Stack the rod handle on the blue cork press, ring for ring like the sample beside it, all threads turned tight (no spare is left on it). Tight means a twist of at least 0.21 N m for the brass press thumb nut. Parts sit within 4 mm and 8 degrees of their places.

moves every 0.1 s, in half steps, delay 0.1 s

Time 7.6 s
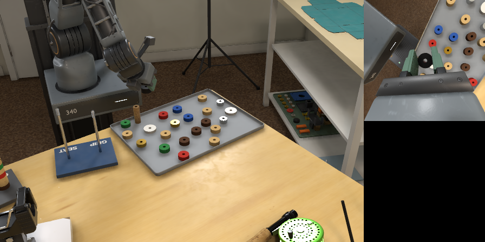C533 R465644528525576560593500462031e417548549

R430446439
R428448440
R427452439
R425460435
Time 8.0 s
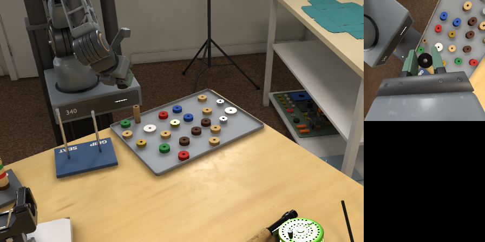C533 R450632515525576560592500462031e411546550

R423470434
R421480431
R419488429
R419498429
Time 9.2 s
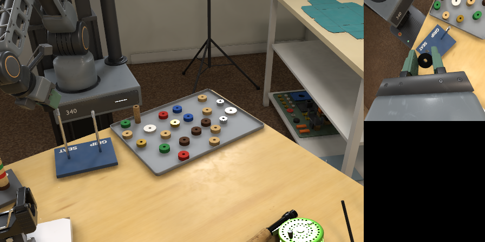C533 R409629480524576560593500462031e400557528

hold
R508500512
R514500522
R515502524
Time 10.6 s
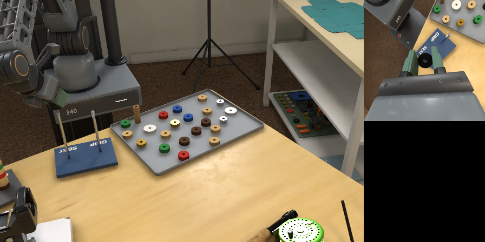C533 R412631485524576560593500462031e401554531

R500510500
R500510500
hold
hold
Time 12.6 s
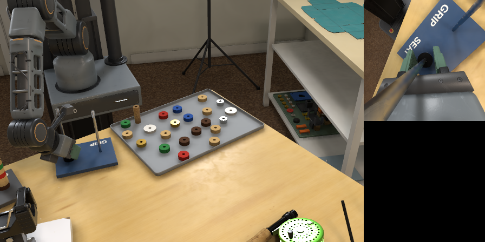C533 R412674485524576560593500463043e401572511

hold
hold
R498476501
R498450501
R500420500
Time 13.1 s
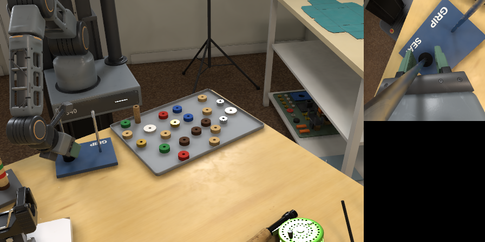C533 R412670485524576560593500463044e401571512

R500402500
R501390502
R501388502
R505390503
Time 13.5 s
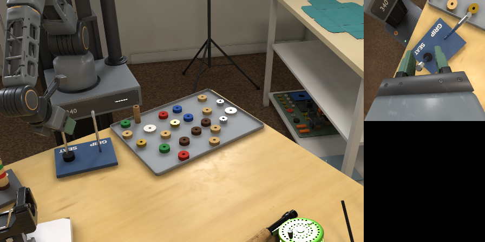C533 R412649485524577560593500462044e401561522

R514396507
R544418518502500499500
R575446530
R595478538
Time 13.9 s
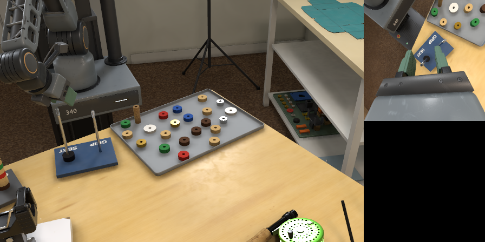C533 R418629487524577559593500462044e402553533

R600504538
R600526538
R598540538
R592552535
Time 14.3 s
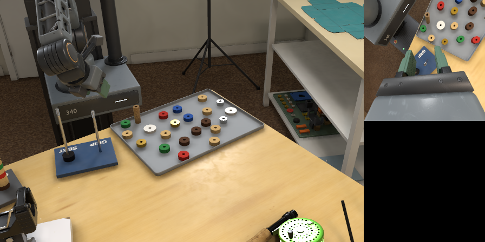C533 R440631496524576560593500463044e409551538

R588560533
R585564533
R585568533
R585568533
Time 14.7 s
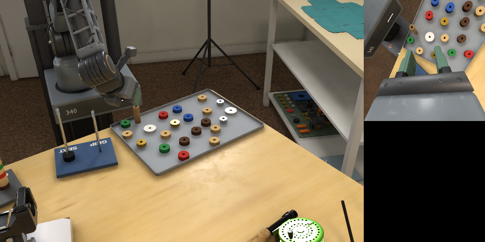C533 R459643503524576560593500463044e417554535

R584568531
R580568529
R572566526
R545560517
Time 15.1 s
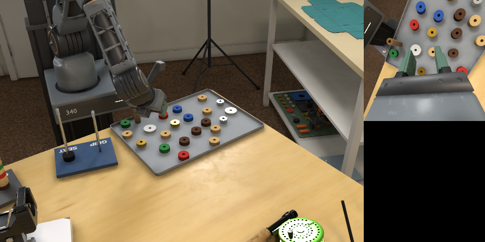C533 R476658510524576560593500463044e428560531

R519548507
R506528500
hold
R500502500
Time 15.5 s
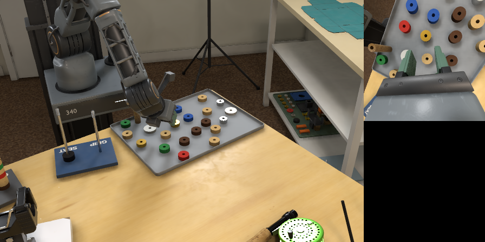C533 R480666511524576560593500462044e434565528

hold
R500504500
R500516500
R500528500
R502536499
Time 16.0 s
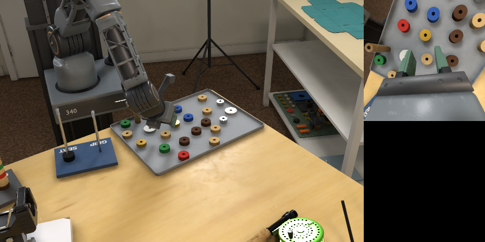C533 R480668511524576560593500462044e435566527

R502536499
R500532500
R500524500
R500512500
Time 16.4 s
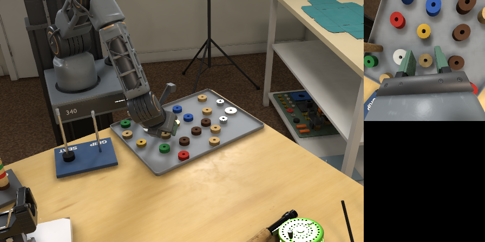C533 R481676511524576560593500462044e437571524

R500504500
hold
R500500500500500500494
hold
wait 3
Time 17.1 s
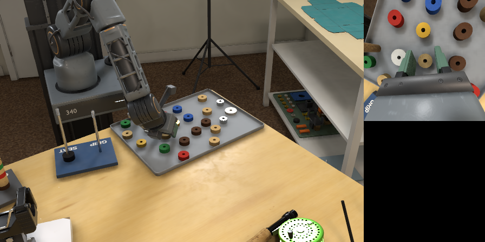C533 R481677511524576560593500462044e437571524

R500500500500500500494
hold
R500500500500500500494
hold
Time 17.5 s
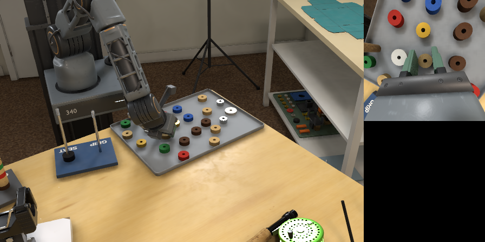C533 R481677511524576560593500462030e437571524

R500500500500500500494
hold
R500500500500500500494
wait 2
R496476498
R492450496
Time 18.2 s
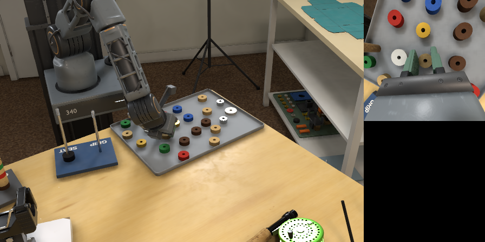C533 R481677511524576560593500462029e437571524

R479424494
R467408489
R457400484
R455400483
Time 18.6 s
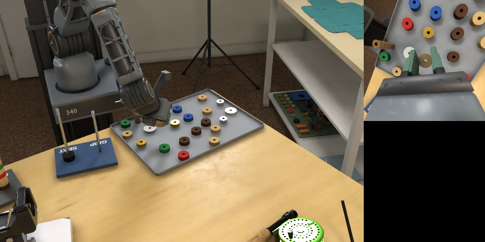C533 R476662510525576560593500462029e431563529

R453402482
R452402480
R442408478
R431420474
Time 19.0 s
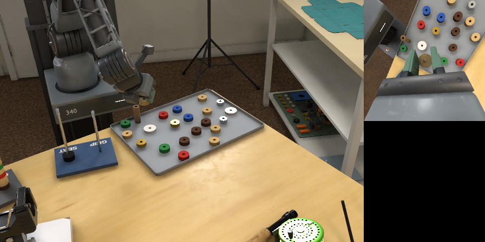C533 R466640506525576559592500462029e420554537

R418440468
R408460462
R401482460
R397498459
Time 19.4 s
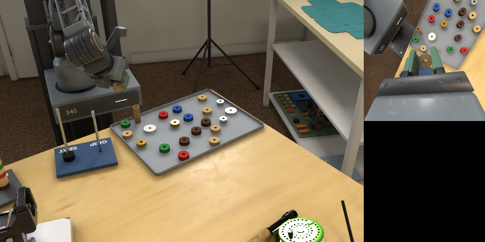C533 R449626499525576560592500462029e412550541

R396504457
R397506459
R398506460
R407508464
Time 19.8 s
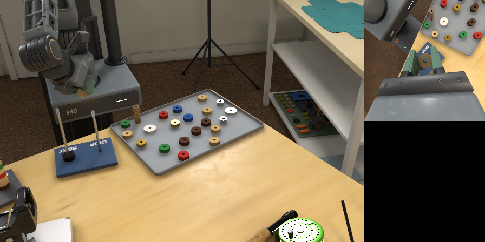C533 R427626490525576560592500462029e405551537

R433516473
R463524484
R486520493
hold
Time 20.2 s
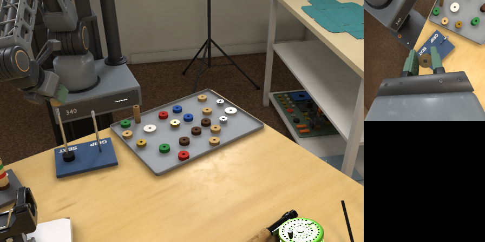C533 R412629485525576560593500462029e401554532

R500502500
hold
hold
R500504500
R500508500
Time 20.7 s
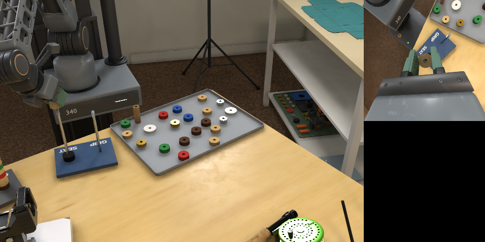C533 R412630485524576560593500462029e401554531

R500510500
R500510500
R500510500
R500508500
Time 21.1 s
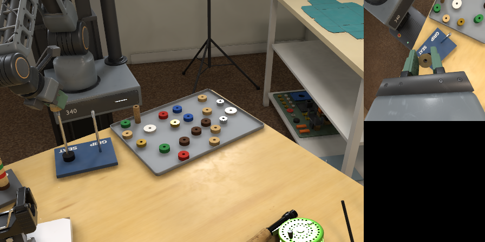C533 R412632485524576560593500462029e401555530

R500506500
hold
hold
hold
R500522500
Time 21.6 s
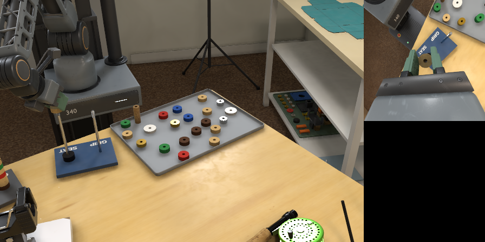C533 R412633485524576560593500462029e401555530

R500548500
R500572500
R500584500
R500590500
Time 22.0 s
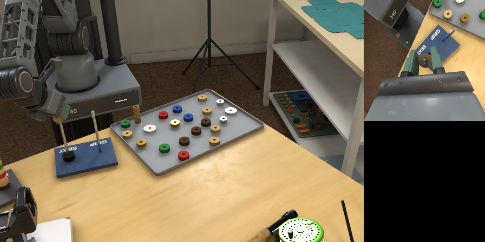C533 R412642485524576560593500462029e401558526

R499590498
R499582498
R500572500
R502552499
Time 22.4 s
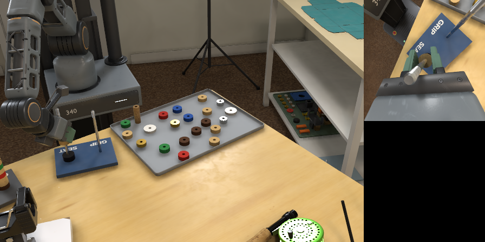C533 R412662485524576560593500462029e401565517

R502534499498500501513
R500516500
hold
hold
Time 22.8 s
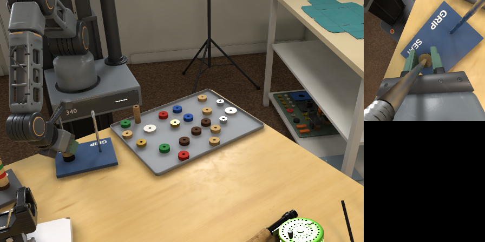C533 R412670485524576560593500462029e401570513

hold
hold
hold
hold
R500478500
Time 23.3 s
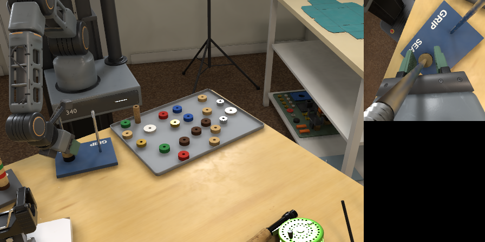C533 R412670485524577560593500462042e401569513

R500452500
R500424500
R500406500
R500394500
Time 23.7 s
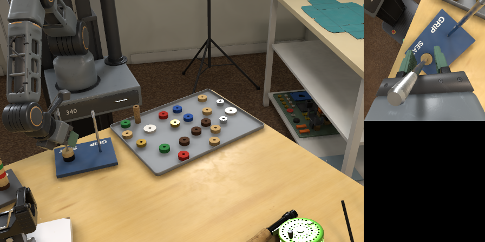C533 R412660485524577560593500462042e401565518

R500392503502500499500
R508396509
R521404519
R546430539500498500500
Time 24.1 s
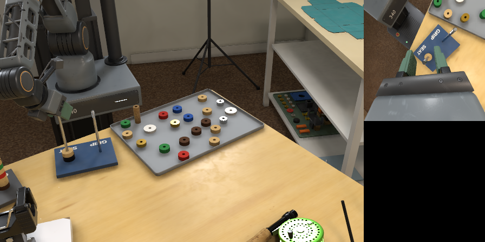C533 R412638485524577560593500462042e401556529

R569460557
R580486566502496499500
R581502568502496499500
R581518568
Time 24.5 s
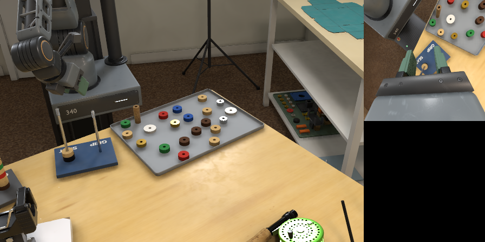C533 R425627496523577560593500464042e405549541

R580530566500498500500
R577540563500496500500
R574548560
R573556559502498499500
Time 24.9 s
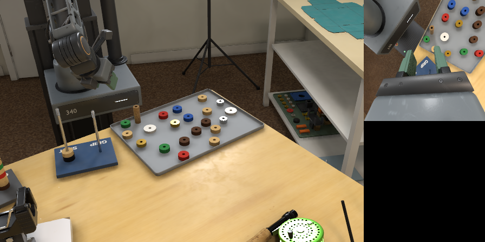C533 R444634512521577560594500467042e411547548

R570558558502498499500
R570560558
R570558558500498500500
R572558557
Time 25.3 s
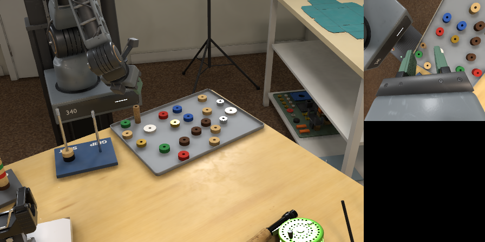C533 R458645523521576561595500468042e416549546

R572560557500498500500
R565560555
R556560547500498497500
R536554530
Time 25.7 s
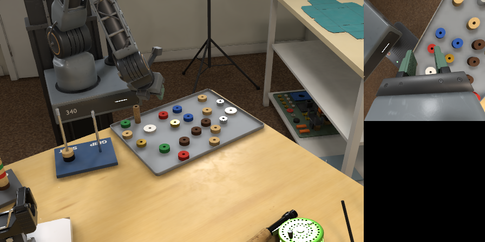C533 R473657535519576562595501470042e427553544

R519546513
R505528503
hold
hold
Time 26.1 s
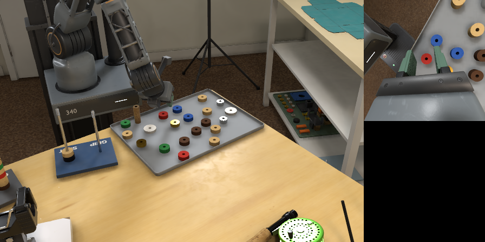C533 R478667539519576562596500471042e434557541

R500500500
R500504500
R500522500
R500542500
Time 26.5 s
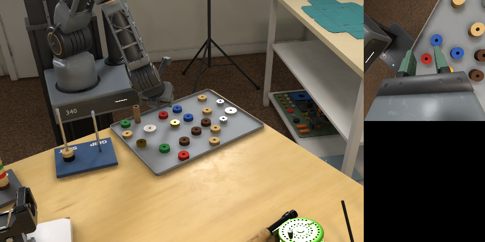C533 R478667539519576562596500470042e435558541

R500546500
R498538501
R498522501
R500508500
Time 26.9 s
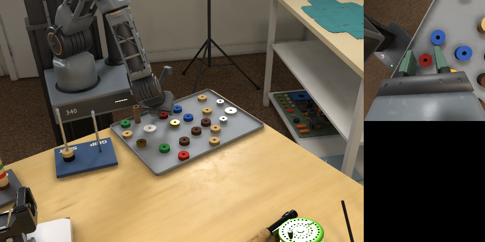C533 R478676540519576562596500471042e439563536

hold
R500498500498500501494
hold
R500500500500500500500
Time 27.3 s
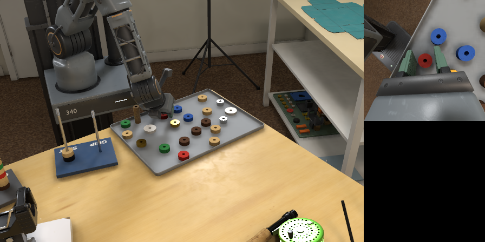C533 R478677540519576562596500471042e440563536

hold
hold
R500500500500500500494
hold
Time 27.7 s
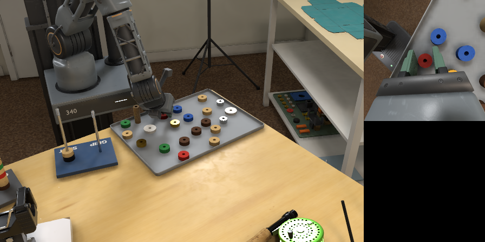C533 R478677540519576562596500471036e440563536

R500500500500500500494
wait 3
R500500500500500500494
hold
hold
R495476497
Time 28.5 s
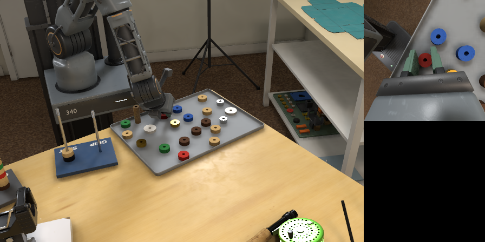C533 R478677540519576562596500471029e440563536

R487452490
R468434475500502500500
R451428458
R438426448500502500500
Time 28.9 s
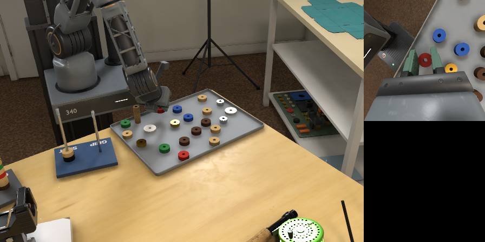C533 R474668537520576561595500470029e433558539

R434428446501502502500
R432430445
R431430443501502502500
R431430443
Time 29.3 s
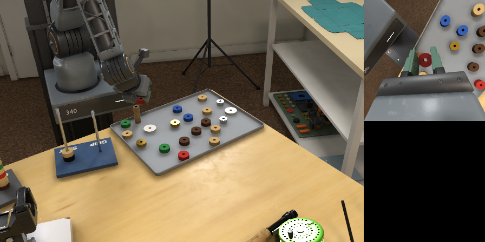C533 R459650524521576561595500468029e417550544

R433430442500502500500
R433432442
R430434442500502500500
R427444439
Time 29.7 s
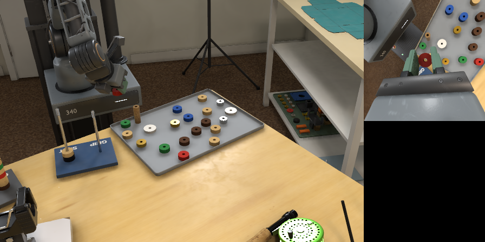C533 R446637513522576561594499466029e411548546

R422456435501502502500
R417470429501502502500
R415484428500502500500
R417496429498502501500
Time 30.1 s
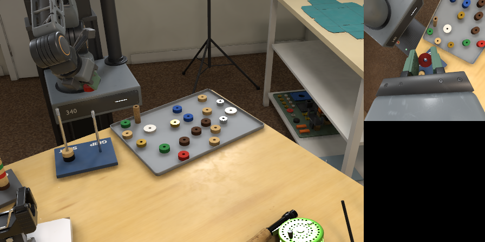C533 R429627499524576560593500464029e406548543

R423506434498502501500
R446518451500502500500
R470526473
R488520489
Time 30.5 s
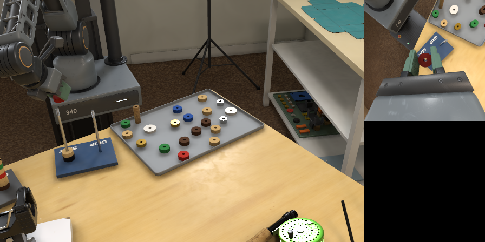C533 R413628486525576560593500462029e401553533

hold
hold
hold
R500502500
R499504498
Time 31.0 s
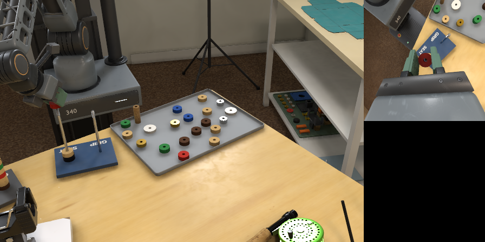C533 R412630485525576560593500462029e401554531

R499508498
R500510500
R500510500
R500510500
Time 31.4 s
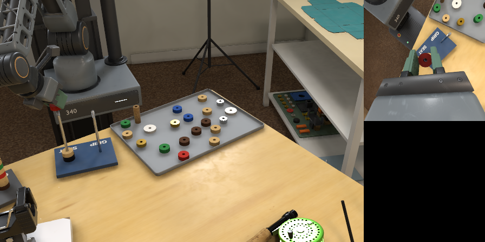C533 R412632485525576560593500462029e401555531

R500508500
hold
hold
hold
R500522500
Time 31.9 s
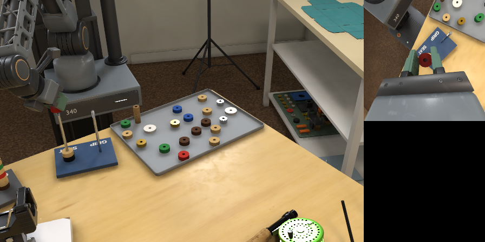C533 R412633484525576560593500462029e401555530

R500544500
R500566500
R500578497
R500584497
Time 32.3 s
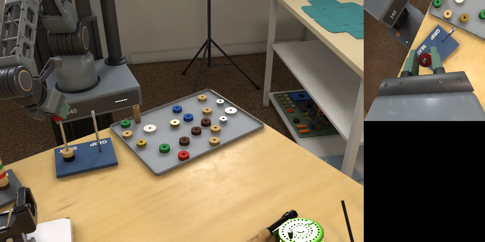C533 R412642485525576560593500462029e401558526

R500584500
R500576500
R500564500
R500546500
